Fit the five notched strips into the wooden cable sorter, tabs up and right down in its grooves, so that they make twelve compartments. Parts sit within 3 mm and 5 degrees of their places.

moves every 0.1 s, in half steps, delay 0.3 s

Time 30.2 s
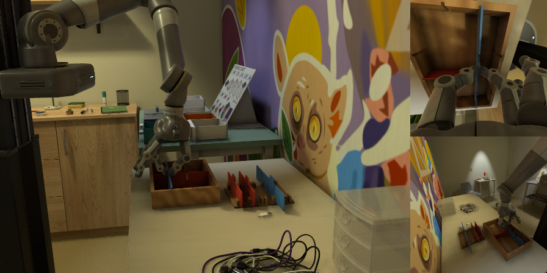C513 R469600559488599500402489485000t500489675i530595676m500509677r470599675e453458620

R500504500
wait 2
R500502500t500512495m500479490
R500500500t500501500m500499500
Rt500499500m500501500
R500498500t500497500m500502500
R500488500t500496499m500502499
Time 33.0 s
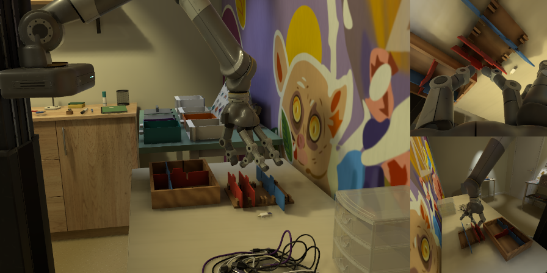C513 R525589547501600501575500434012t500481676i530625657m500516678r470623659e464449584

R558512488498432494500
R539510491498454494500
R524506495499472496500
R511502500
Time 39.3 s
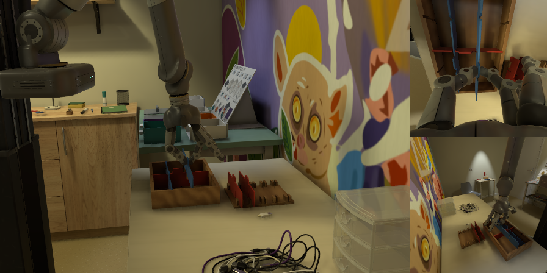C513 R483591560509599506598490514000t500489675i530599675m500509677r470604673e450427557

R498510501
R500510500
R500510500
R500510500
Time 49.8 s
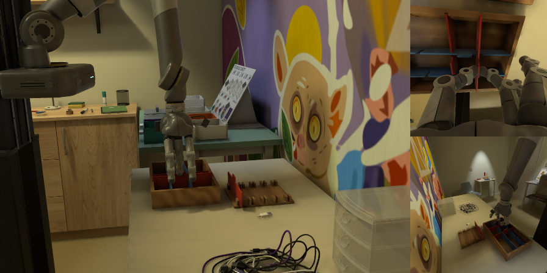C513 R477597553502599490515490402000t500488675i530595676m500509677r470597676e455436589

R500508500
R500508500
R500506500
hold
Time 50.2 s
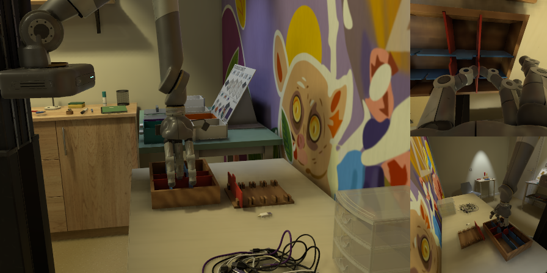C513 R477600553502599490515490402000t500488675i530595676m500509677r470597676e457438587

hold
R500502500t500512494m500479490
Rt500499500m500499500
R500500500t500499500m500501500
R500498500t500498500m500502500
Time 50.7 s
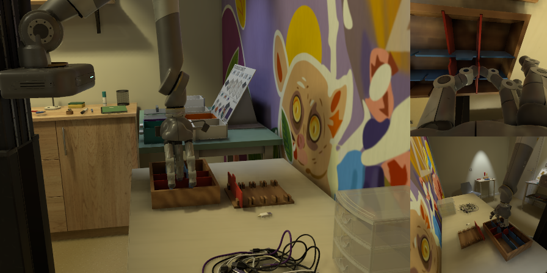C513 R477601552503599490515490402000t500488675i530595676m500509678r470597676e458438586

R500488500t500497500m500503500
R500476500t500495500i500509496m500505499r500508496
R500460500t500495501i500519490m500505500r500516491
R502452499500496500500t500497501i500519489r500520487
R516460498501482502500i500515490r500515489
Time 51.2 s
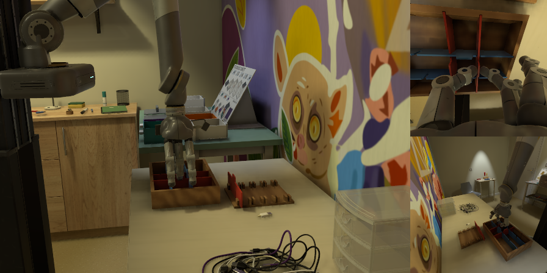C513 R477599552502599490515490402004t500485675i530595676m500512678r470598676e457438587

R532476494501466504500i500511491r500510492
R553490492501444504500i500509493r500509492
R569498490502426506500i500506495r500505496
R581500488504414505500i500504497r500504496
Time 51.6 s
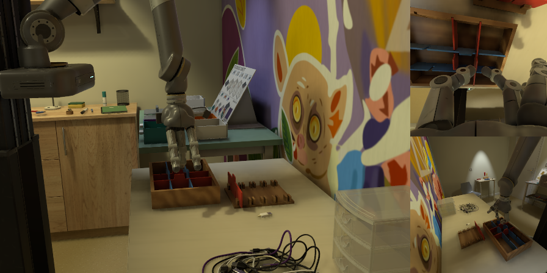C513 R479590552503600491525490404012t500481676i530617664m500516678r470617664e451432592

R587502487503406503500
R589504485503404501500e526522447
R587506487502406499500i500501499
R577510489502418499500
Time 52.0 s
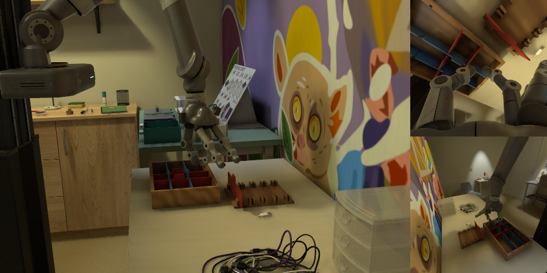C513 R495589550504600495575494434012t500481676i530624657m500517678r470623659e454434586

R563510491502434499500
R543508494503454497500i500502498
R526504496501474497500
R512502498501488497500
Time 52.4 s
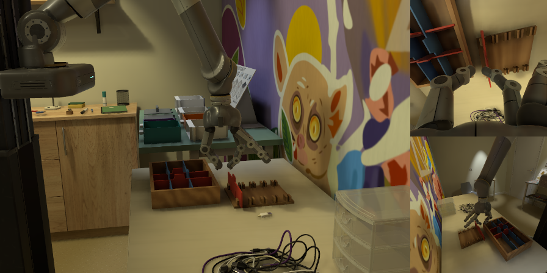C513 R513591547505600499600495496012t500481676i530623658m500517678r470624657e460439575

hold
hold
hold
hold
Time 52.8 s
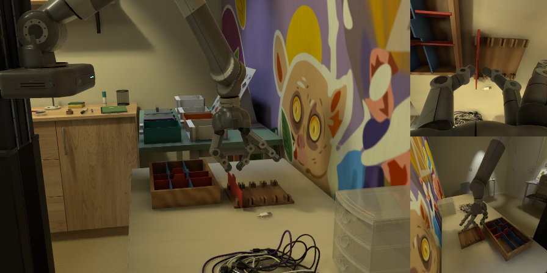C513 R518592547506600501599494515012t500481676i530623659m500517678r470624657e462442569

R500508500
R498516501498502501500
R498528501
R501534502t500504500i500502498m500496500
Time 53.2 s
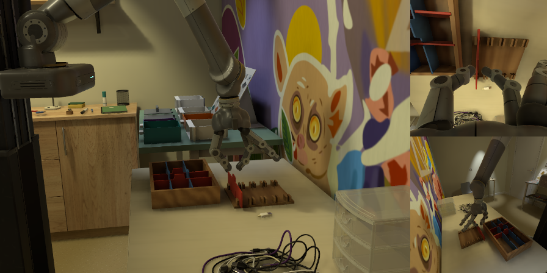C513 R518592547506600501599494515012t500481676i530623659m500517678r470624657e462442568

R500532500t500505500m500495500
R500522500t500505500m500495500
R500510500t500505500m500495500
R500502500t500505500m500495500
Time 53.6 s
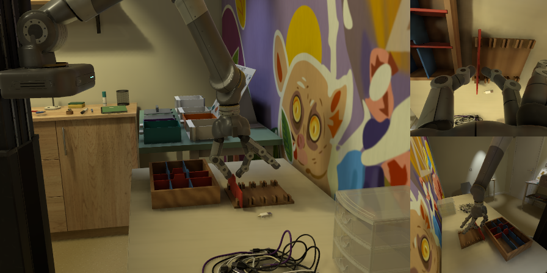C513 R518599547505600500599495514009t500483676i530622659m500515678r470624657e464446569

Rt500501500m500499500
Rt500509495i500501499m500484492r500497503
R500498500t500518490i500497502m500470483r500493506
R500488500t500525486i500494505m500462475r500493506
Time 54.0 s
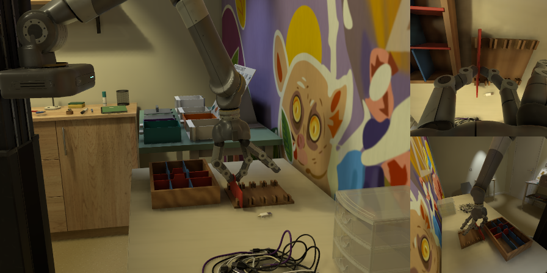C513 R518601547506600500599494514001t500487676i530622660m500511679r470624657e465448568

R500474500i500493506m500463476r500492506
R500452500i500495504m500462476r500492506
R500436500i500495503m500463477r500492506
R498432501i500496503r500492505
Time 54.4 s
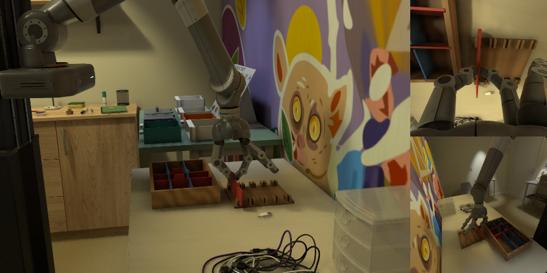C513 R518599547506600500599494514000t500489675i530615665m500509677r470618662e465447568

R496438501500498500500r500492505
R485456512501486502500i500501499r500492505
R471474524501470502500r500492505e477468507
R448488542500448500500e473466498
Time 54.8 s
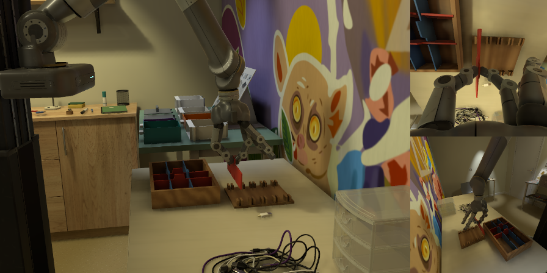C513 R518585547506600500599494514000t500489675i530607671m500509677r470608670e460439570

R426496559500428500500
R407500570500412500500
R399500578501402497500
R397500583503400497500
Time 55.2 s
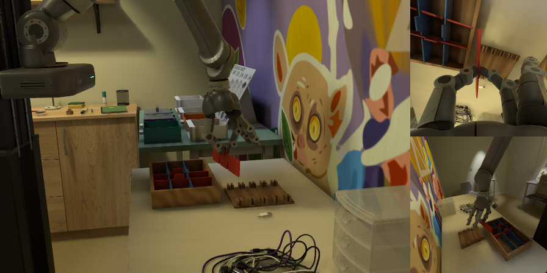C513 R509580554506600503590494544000t500489675i530604673m500509677r470600675e454430570

R398500580503402497500
R410506572502414495500
R426514559502430495500
R449522541501452497500
